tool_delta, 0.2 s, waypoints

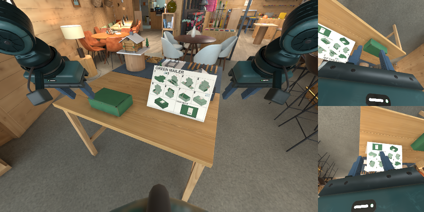R 239 214 319, 1 90 43, -100 1 0, 50. L -242 213 320, -1 90 44, -100 0 -1, 50. Base. Head 0 39. Camera 588, 0 63 78, 100 0 0

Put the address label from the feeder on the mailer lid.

R500500500 L500500500 B485465518 E500500
